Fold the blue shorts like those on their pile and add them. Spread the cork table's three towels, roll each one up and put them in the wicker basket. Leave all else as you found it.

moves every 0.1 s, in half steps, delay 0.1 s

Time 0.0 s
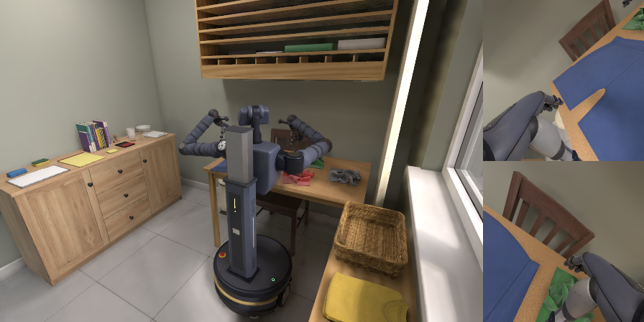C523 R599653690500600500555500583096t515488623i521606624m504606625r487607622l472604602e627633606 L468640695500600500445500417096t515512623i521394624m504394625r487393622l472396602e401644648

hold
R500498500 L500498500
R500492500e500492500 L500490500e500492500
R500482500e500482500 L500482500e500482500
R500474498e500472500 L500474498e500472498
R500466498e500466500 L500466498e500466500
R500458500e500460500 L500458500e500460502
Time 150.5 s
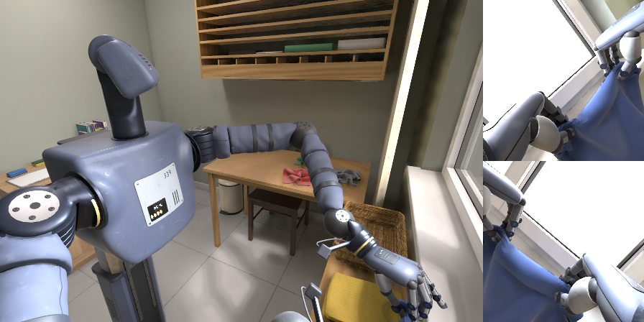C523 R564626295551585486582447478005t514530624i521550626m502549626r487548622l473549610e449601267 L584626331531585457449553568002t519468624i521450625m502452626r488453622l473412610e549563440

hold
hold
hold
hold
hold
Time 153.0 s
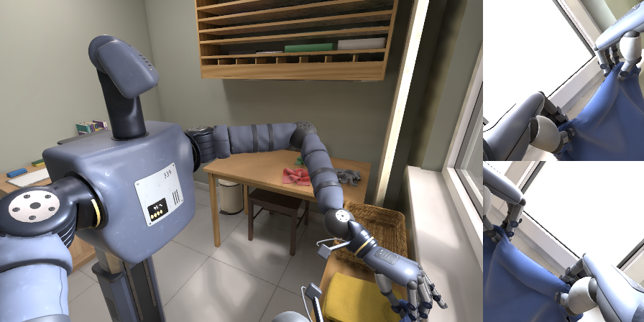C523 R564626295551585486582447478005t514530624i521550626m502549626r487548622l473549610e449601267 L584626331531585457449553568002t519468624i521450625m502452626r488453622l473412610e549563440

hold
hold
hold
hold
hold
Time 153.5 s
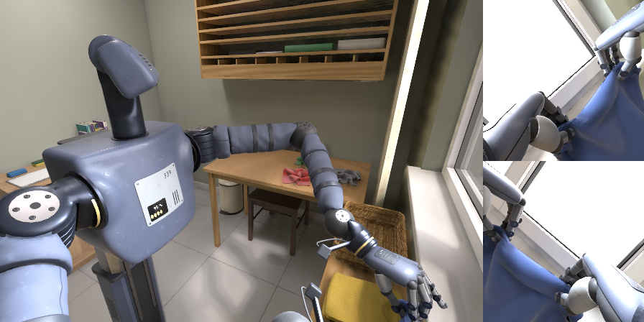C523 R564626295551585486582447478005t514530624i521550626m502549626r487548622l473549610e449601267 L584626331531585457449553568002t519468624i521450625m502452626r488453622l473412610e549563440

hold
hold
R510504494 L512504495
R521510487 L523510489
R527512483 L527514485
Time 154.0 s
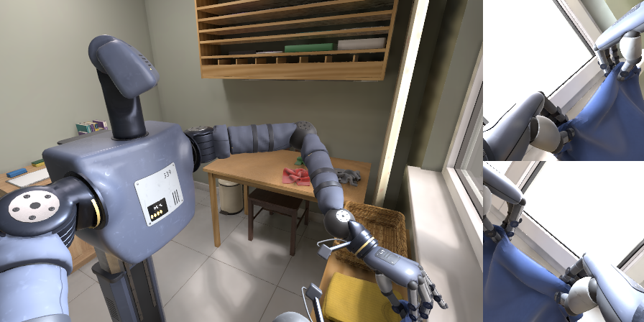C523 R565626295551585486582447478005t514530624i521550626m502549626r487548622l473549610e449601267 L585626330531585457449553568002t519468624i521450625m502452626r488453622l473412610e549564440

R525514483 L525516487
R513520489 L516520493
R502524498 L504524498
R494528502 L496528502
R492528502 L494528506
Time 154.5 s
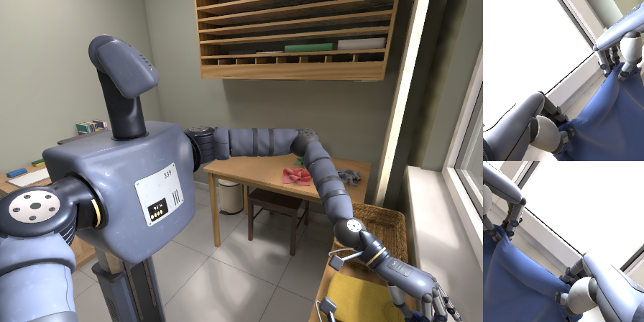C523 R570632292551585486582448478005t514530624i521550626m502549626r487548622l473549610e452603269 L590631327531585458449552568002t519468624i521450625m502452626r488453622l473412610e550569436

R490524504 L492526508e498518506
R488518507 L488522509e498514506
R484516507 L486518509e498512506
R482516507 L486516509e498512506
R480518509500500498500 L483520511500500498500e497520512
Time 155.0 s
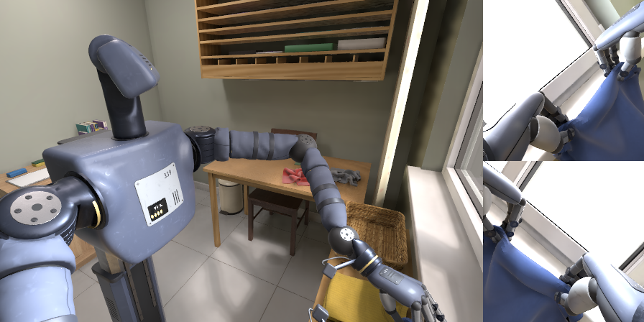C523 R567638294551585486582447478005t514530624i521550626m502549626r487548622l473549610e449607270 L587638329531585458449553568002t519468624i521450625m502452626r488453622l473412610e549574437

R477522511 L479522513498500498500e497522512
R477522511500500498500e482514499 L477522515498500498500
R477522511e482514501 L477522515
R477520511500500498500e482514503 L479522513498500498500
R479518511e482514503 L481520513
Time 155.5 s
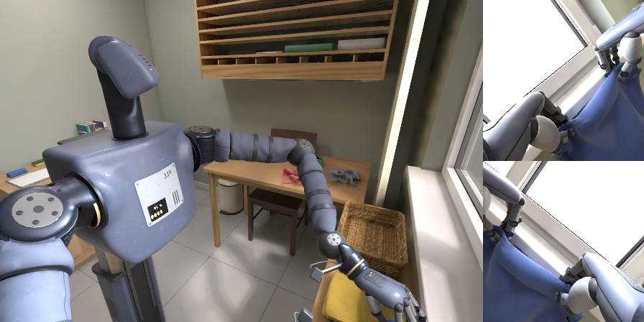C523 R562644297552584486581446478005t514530624i521550626m502549626r487548622l473549610e445611271 L581644332532584456450554568002t519468624i521450625m502452626r488453622l473412610e548579440

R481518511498500498500e484514503 L481520513
R481518511e484514503 L481518511
R478520509500500498500e484512503 L481520511
R478518509 L483518511500500498500
R481518511 L483518513
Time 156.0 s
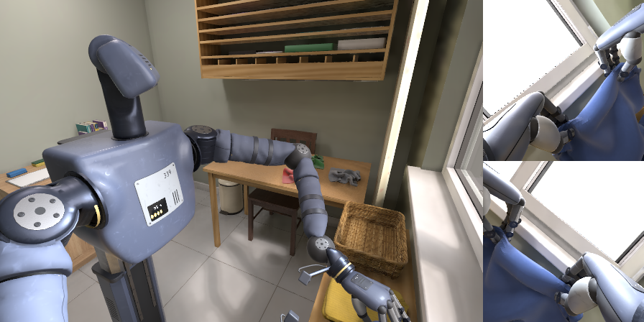C523 R556649300553583485580445478005t514530624i521550626m502549626r487548622l473549610e440614272 L576649335532584456450555567002t519468624i521450625m502452626r488453622l473412610e547583443

R481518511 L481518513
R480520509500500498500 L481520513498500500500
R478522509 L481522511
R479522511 L479524511
R479522511 L481524513500500498500
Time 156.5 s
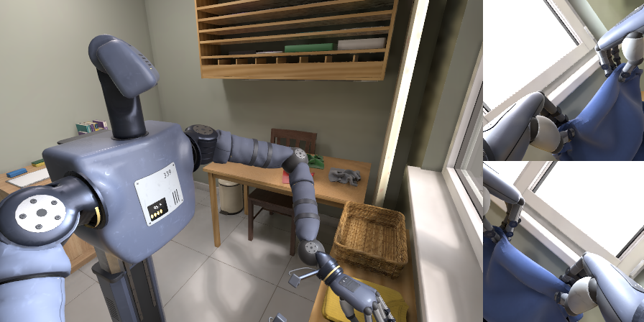C523 R551655303554583486580444478005t514530624i521550626m502549626r487548622l473549610e436618273 L571655338533583455450556566002t519468624i521450625m502452626r488453622l473412610e545588446

R479524511500500498500 L481524513
R481524511 L481524513
R481522511 L481524513e494514504
R479522511 L481524513498500498500e494514504
R479524511 L481524511
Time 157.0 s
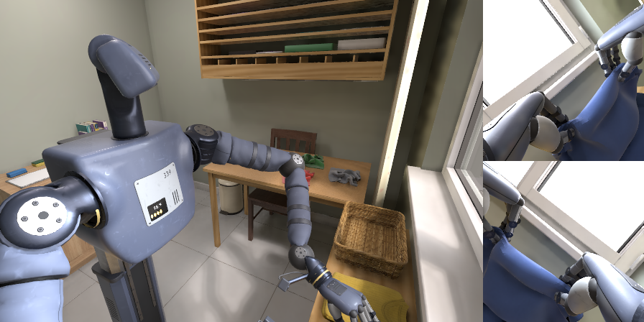C523 R546661306555582485579443478005t514530624i521550626m502549626r487548622l473549610e432622275 L566661341534582454451557566002t519468624i521450625m502452626r488453622l473412610e543593448

R480524509e490508504 L481524511
R482522509e490506504 L483524511
R482522509e488508507 L483524511
R483524511e488510509 L483526511
R483524511e488512509 L483524511
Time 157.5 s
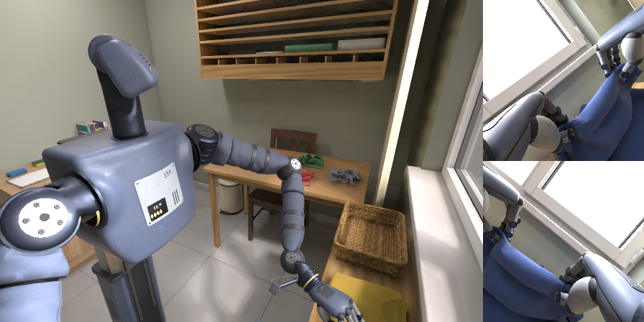C523 R541668308555582485579443478005t514530624i521550626m502549626r487548622l473549610e428625277 L561667344534582454451558566002t519468624i521450625m502452626r488453622l473412610e541598449

R482522509e488510509 L483524513
R482522509e488510507 L485522511
R488514507498500498500e492506504 L490514506
hold
R500500498500500500500 L502500500
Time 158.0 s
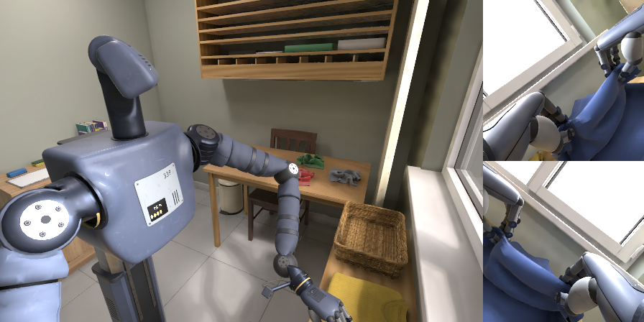C523 R536673311555582485579443478005t514530624i521550626m502549626r487548622l473549610e425627279 L556673346534582454451558566002t519468624i521450625m502452626r488453622l473412610e540601449

hold
hold
hold
R492508502 L494506504500498500500
R486516505500498498500 L488514507498496498500
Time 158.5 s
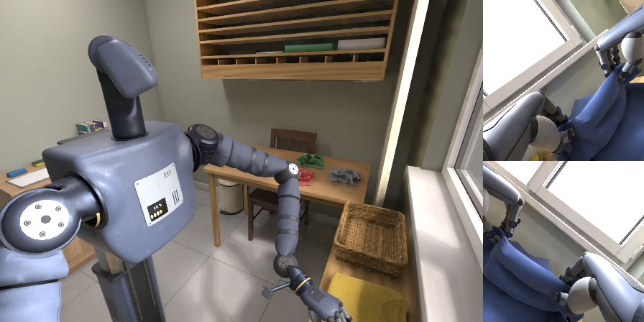C523 R536673311555582485579443478005t514530624i521550626m502549626r487548622l473549610e425627279 L556673346534582454451558566002t519468624i521450625m502452626r488453622l473412610e539601449

R482518505500498496500 L484518507498494498500
R482518503500498496500 L484518507498494498500
R482520503498498496500 L484520507498496498500
R484518503498498496500 L486520507498496496500
R484518503500496496500 L488520507498494496500
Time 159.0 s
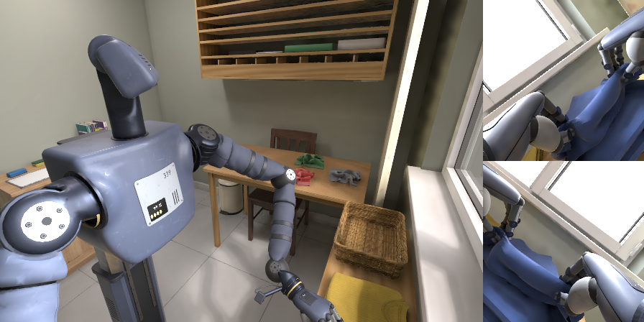C523 R532678312558580485578440480004t514530624i521550626m502549626r487548622l473549610e422629281 L552678348537580453450560562002t519468624i521450625m502452626r488453622l473412610e537606449

R482520503 L486520507498494498500
R482520503500500496500 L486520507496496496500e492514494
R484518503498500494500 L488518507496498496500
R486518501498500494500 L488520507496500496500
R484520503500500494500t504532487 L488522507496500496500
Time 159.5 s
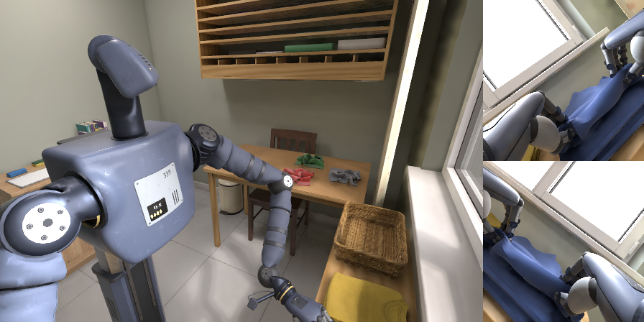C523 R528683313562577485575437482004t514531624i521551626m502549626r487548622l473549610e418631283 L548683349541577451449563558002t519468624i521450625m502452626r488453622l473412610e534611447

R484520503500500494500 L488522507496500496500
R484520501498500494500 L488520507496500496500
R488520501498500494500 L490522506498500496500
R492522500498500494500 L494522504498500496500
R492524500500500494500 L498522504496498496500
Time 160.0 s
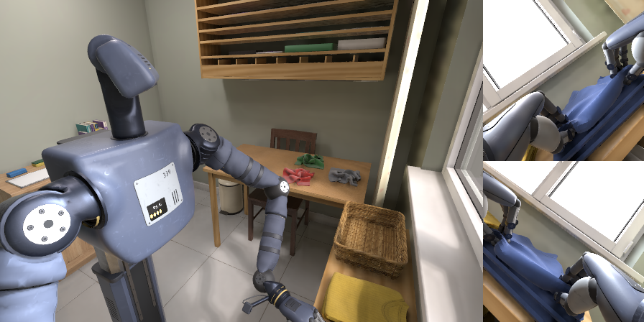C523 R525687314567573484571431483005t515531624i521551626m501550627r487548622l473549610e416633285 L545687350544573448453568556002t519468624i521450625m502451626r488453622l473412610e531616447

R494526500500500496500 L498524504496498496500
R496524500 L498522504
hold
hold
hold
L502518502
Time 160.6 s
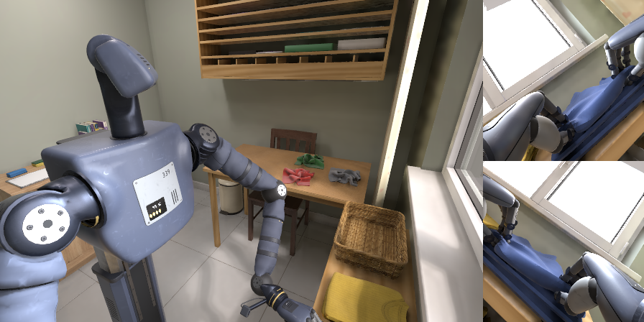C523 R525688314570570484568428484005t515531624i521552626m501551627r487549622l473549610e416634287 L545688350547569445455572553002t519467624i521450626m502451627r488453622l473412610e529618445

R500518498 L502516502
R500508498 L502506502
R498498498 L500496504
R490496501 L494496508
R482498505 L489498513
R478502505 L485502515e502496506
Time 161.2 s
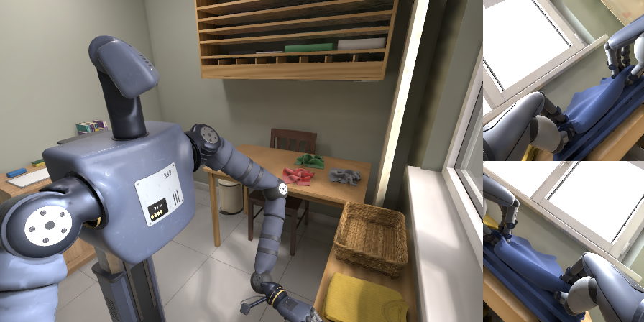C523 R524687315569571484569429484005t515531624i521552626m501550627r487548622l473549610e414634286 L544687351546570446454571553002t519467624i521450626m502451627r488453622l473412610e529617447

R478504505 L487506515
R486506501 L493506510
hold
hold
hold
R492502498t503528489i498482492m503491495r500501500l499502500 L500502506t499475490i498517492m503508495r500498500l499500500
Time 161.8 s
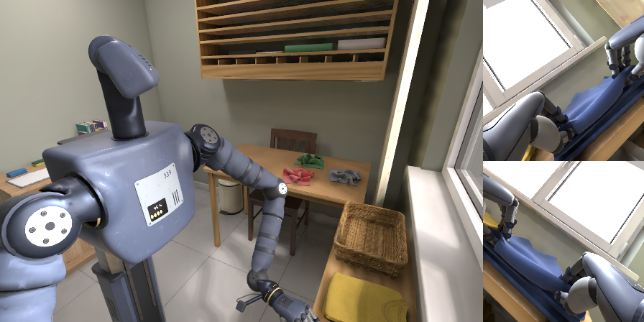C523 R521687316569571484569429484005t515532624i521552626m501550627r487548622l473549610e412634286 L541687353546570446454571553002t519467624i521450626m502451627r488453622l473412610e529617448

R492498498t502514495i499497498m502502498r500508500l498511501e500494494 L498500506t498488496i500500499m502497498r499491501l500505501
R492498500t500497500i500512500m501515499r499518501l499519501 L496498506t496504500i500484501m501485499r498481500l501511501
R492496502t500490501i500517500m501516499r500520501l500520500 L494496504t496511500i499485499m501484499r500479500l501512499
R492496504t499487501i500516499m502513498r501512499l501513499 L494496502t496514501i499483498m501487498r499486499
R494494504i500511498m501509499r501507499l502506499 L492494500t498510501i499489499m501489499r500494499l500501497
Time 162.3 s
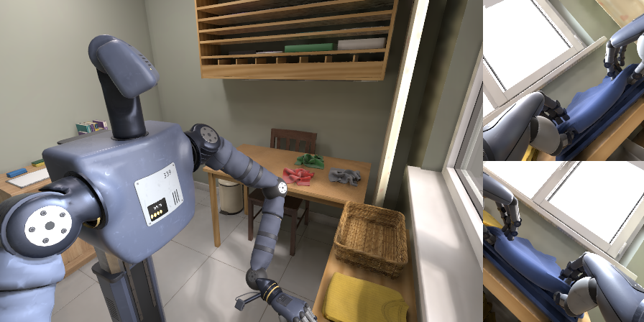C523 R519686316569571484569430484024t515527624i521566626m503565626r487567623l472569610e412633285 L541686354546571447454571554023t516473624i521436626m504436626r487433622l473427612e529617449

R496494504t500497500i500503499l501504499 L492494500t499503500i500495500m500494500r501497500
R496494504m500502501 L494494502t500499500m500498501
R496494504t500501500 L494496502
R494494504 L492496500r500499500
R494496504 L492494500
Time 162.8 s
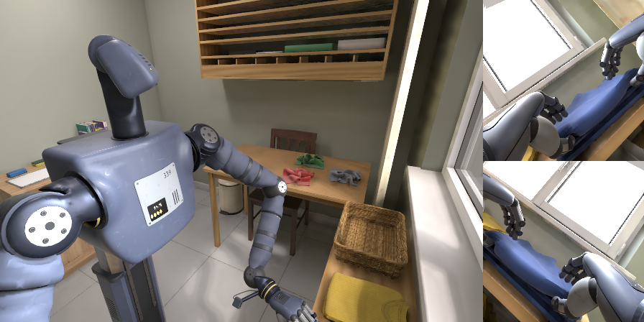C523 R518685318569571484569430484035t515522624i521572625m504571625r487571622l473574609e411633285 L539685354546571447454571554035t515478624i521428625m504429625r488429622l473426609e529617450

R494494504 L492494502
R488488509 L486488509
R479480513 L481480513
R475478515 L477476513
R477474513 L477474513502502502500
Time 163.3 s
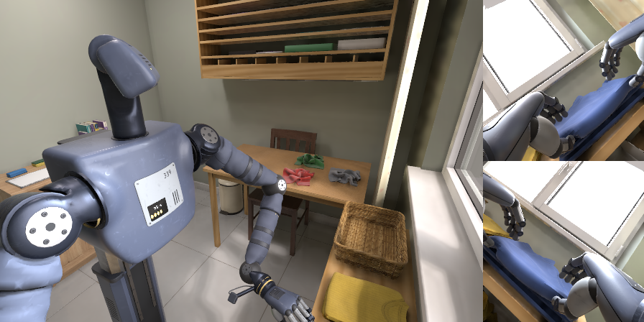C523 R515681320569571484569430484034t515522624i521572625m504571626r487571622l473574609e408632284 L535681356546571447454571554034t515478624i521428625m504429626r487428622l473426609e529616453

R484460501503502510500 L489462513508500508500e515470523
R492446492505500522500e494472464 L503446510517500513500e525452527
R497438488505500526500e504466458 L508438508521500517500e527442529
R497436488505500528500e510466459 L508436508521500519500e525440527
R496436490507500528500e516464461 L506436510521500519500e525440521
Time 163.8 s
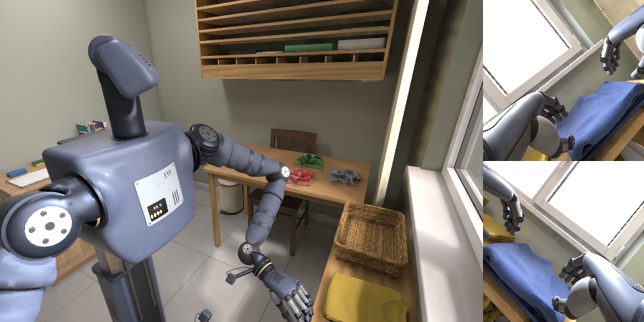C523 R511669319557581486579442481034t515522624i521571625m504571626r487571622l473574609e405627278 L534668360538581456447558562034t515478624i521428625m504429626r487428622l473426609e533607459

R496438490507500528500e522464463 L506436510521500519500e523438517
R495438488507500528500e528464465 L506438510521500519500e523436513
R495438488507500528500e532464466 L508438510521500517500e522436509
R496438490505500528500e537464470 L508438510521500517500e522436505
R496442490505500526500 L506442508519500517500e518436503
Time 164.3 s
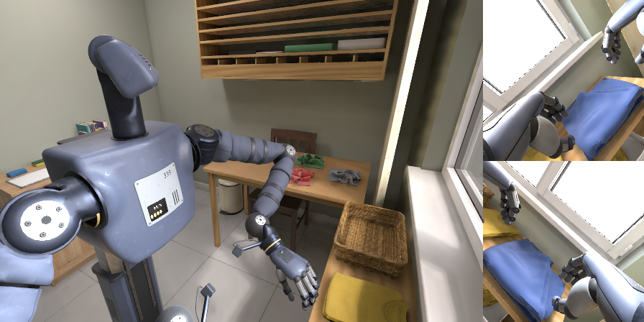C523 R509652316534594492591465478034t515522624i521571625m504571626r487571622l473574609e412617268 L535652363523594473439535571034t515478624i521428625m504429626r487428622l473426609e539590463

R498466494505500516500 L502466506513500511500
R498488498 L500488502
hold
R500500502 L500500500
hold
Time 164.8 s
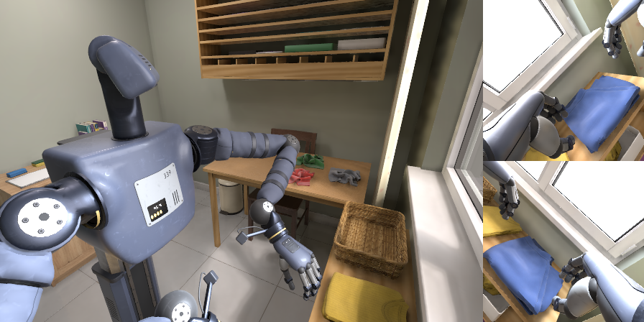C523 R508645315525597494594474477034t515522624i521571625m504571626r487571622l473574609e417613265 L535645364517597481437526573034t515478624i521428625m504429626r487428622l473426609e542581463

B500500503
B501500507
B501500513
B501500518
B502500524
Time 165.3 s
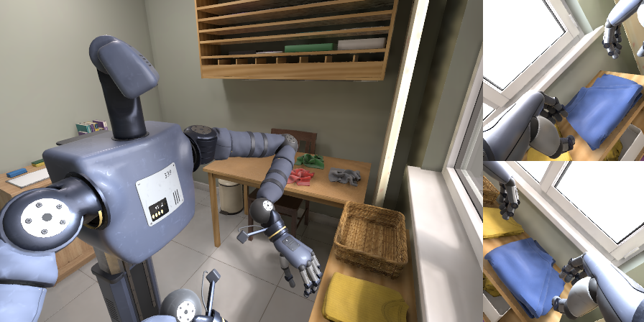C523 R510646318525597495594474480034t515522624i521571625m504571626r487571622l473574609e419613265 L536646367517597481435526572034t515478624i521428625m504429626r487428622l473426609e541581465

L500500502 B503500528
B503500533
B503500538
R500500502500498500500 B503500543
B504500547
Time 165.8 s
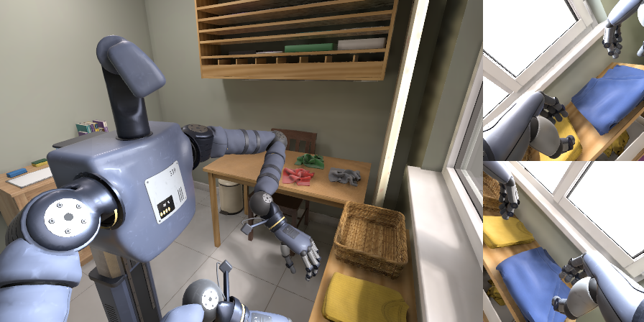C523 R520646328526597498596474492034t515522624i521571625m504571626r487571622l473574609e435613264 L540646380520597483427526563034t515478624i521428625m504429626r487428622l473426609e533581478

L500500502 B504500551
R502500500 B504500556
B505500560
B505500563
B505500566
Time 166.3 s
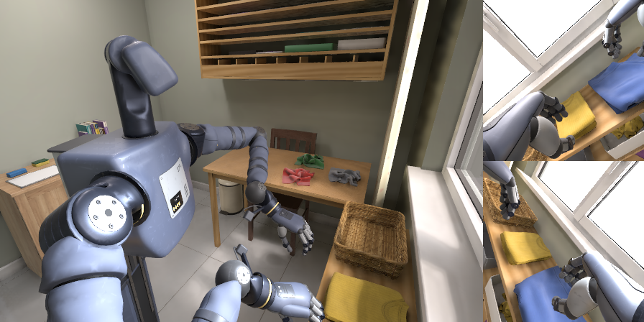C523 R533646348526597504596474512034t515522624i521571625m504571626r487571622l473574609e462613268 L541646403523597488415526547034t515478624i521428625m504429626r487428622l473426609e515581497

B506500570
B506500573
L500500502 B506500576
B507500578
B507500580
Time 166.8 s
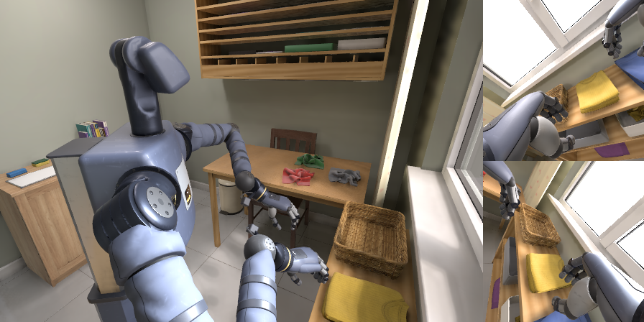C523 R543646378524597511589474538034t515522624i521571625m504571626r487571622l473574609e496613281 L537646433525597494406526522034t515478624i521428625m504429626r487428622l473426609e486581516

B507501583
B507501585
B507501585
B507501585
B507501586
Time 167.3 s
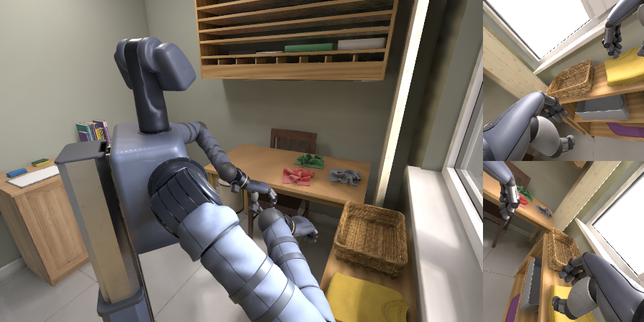C523 R545646414519597517573474564034t515522624i521571625m504571626r487571622l473574609e530613307 L521646465526597502404526492034t515478624i521428625m504429626r487428622l473426609e448581527

B507501587
B507501587
B507501587
R498500500 B507501586
B507501584
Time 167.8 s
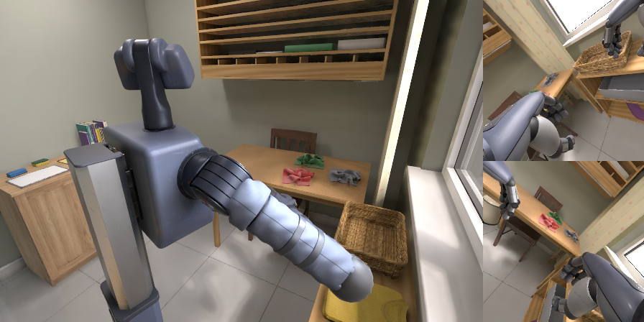C523 R534646451512597523548474584034t515522624i521571625m504571626r487571622l473574609e555613344 L495646491524597511412526461034t515478624i521428625m504429626r487428622l473426609e406581526

B507501582
B506501581
B506501579
B506501577
B506501574
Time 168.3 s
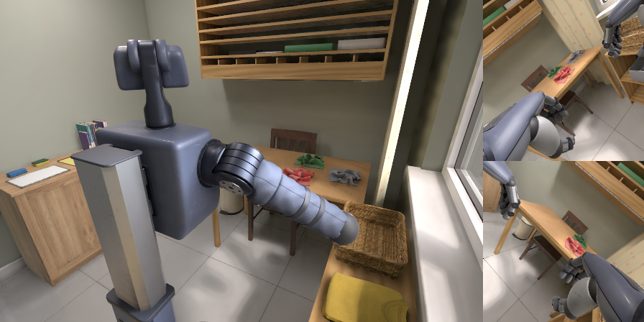C523 R514646480505597525520474594034t515522624i521571625m504571626r487571622l473574609e566613385 L465646506519597517428526436034t515478624i521428625m504429626r487428622l473426609e369581512

B506501571
B506501568
B505501565
B504501562
B504501558
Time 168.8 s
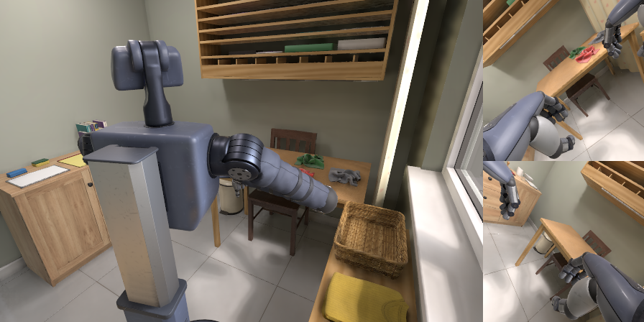C523 R491646499498597526495474596034t515522624i521571625m504571626r487571622l473574609e565613422 L436646512514597522447526419034t515478624i521428625m504429626r487428622l473426609e341581492

B504501554
R502500500 L502500500 B504501549
L502500500 B504501545
B503501540
B502501535
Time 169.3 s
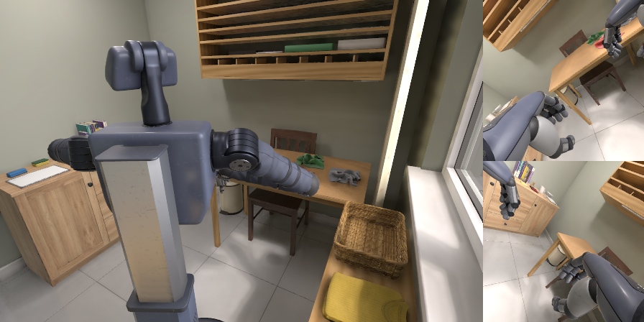C523 R471646509493597525477474594034t515522624i521571625m504571626r487571622l473574609e559613448 L415646511510597524463526411034t515478624i521428625m504429626r487428622l473426609e325581473

B502501531
B502501527
L502500500 B502501521
R502500500 B501501515
B501501510
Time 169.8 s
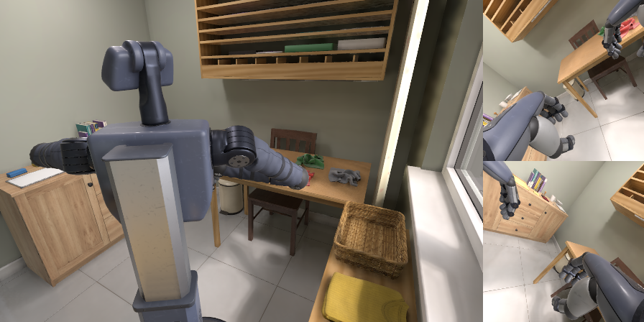C523 R460646512491597524467474591034t515522624i521571625m504571626r487571622l473574609e553613462 L404646508507597525473526407034t515478624i521428625m504429626r487428622l473426609e318581460

B500501506
B502501500
B507501494
L500500502 B513500487
B520500478
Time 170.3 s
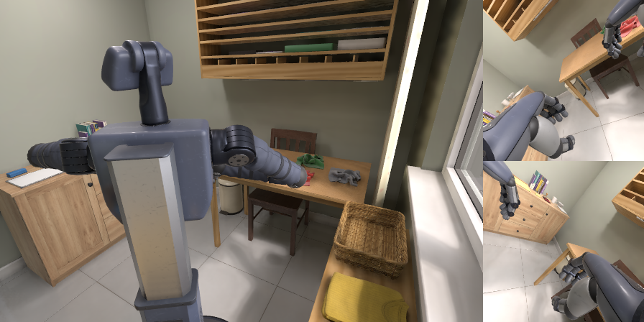C523 R459645514491596524466474590034t515522624i521571625m504571626r487571622l473574609e551613466 L403645509507597525474526407034t515478624i521428625m504429626r487428622l473426609e317581460

R502502504 L502502506 B528500471
B535499464
R502502504500502500500 B540498456
B545498452
B551497450
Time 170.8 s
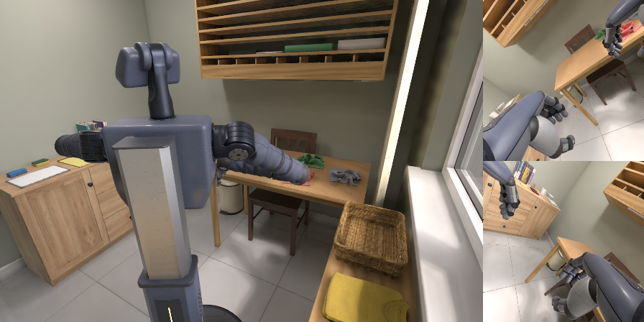C523 R469646529494597525477474594034t515522624i521571625m504571626r487571622l473574609e556613471 L414646531510597524464526410034t515478624i521428625m504429626r487428622l473426609e322581487

B556496445
B561496442
L504500502 B564495442
R502500500 B567495440
L502500500500502500500 B570495439
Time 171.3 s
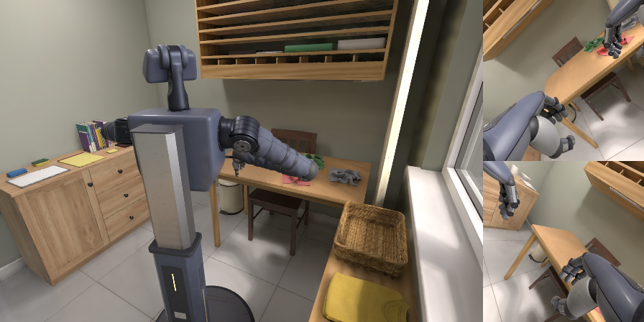C523 R494646554499597526496474596034t515522624i521571625m504571626r487571622l473574609e567613479 L440646567514597522447526419034t515478624i521428625m504429626r487428622l473426609e340581540

B572495439
B572494438
B573494438
B573495441
B571495443
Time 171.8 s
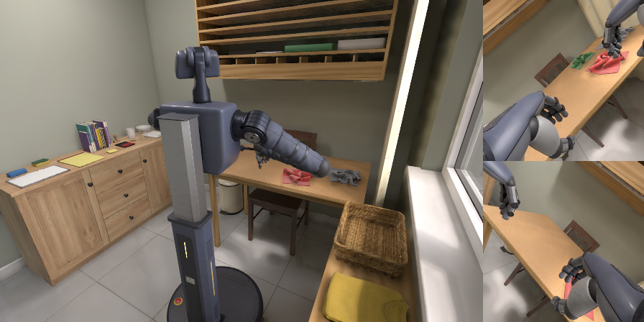C523 R530646576505597526519474595034t515522624i521571625m504571626r487571622l473574609e582613486 L480646602519597517429526435034t515478624i521428625m504429626r487428622l473426609e376581599

B569495443
B567495445
B565496448
B561496451
B557496454
